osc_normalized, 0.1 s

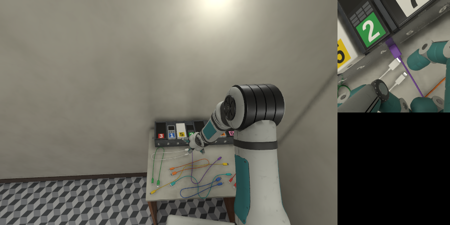R 613 107 115, 48 14 -86, -86 -11 -50, 39, tips 0 28 100, 36 -11 132, 16 22 109, -16 22 108, -36 -12 133. Base. Camera 25 197 922, 72 8 -69, 11 -99 0

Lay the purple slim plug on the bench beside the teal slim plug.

[-0.004, -0.020, 0.006, 0.005, 0.009, -0.021, 0.51, 0.000, 0.000, 0.000, 0.008, -0.002, 0.011, 0.000, 0.000, 0.000, 0.000, 0.000, 0.000, -0.008, -0.004, 0.011, 0.000, 0.000, 0.000]
